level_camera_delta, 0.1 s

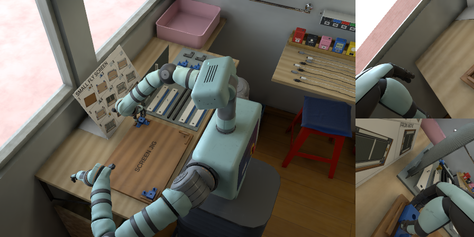R -200 1349 1190, 9 100 -5, 49 0 87, 27, tips 13 19 104, 18 57 106, 3 59 105. L -386 1254 742, -9 99 5, 90 10 -42, 81, tips 13 10 103, 18 -89 104, 3 -90 105. Base. Camera 1384, 0 75 66, 100 0 0

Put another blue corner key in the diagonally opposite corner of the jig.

R500503500500500500485t502521494i500487496m500494498 L500500500 B500500500
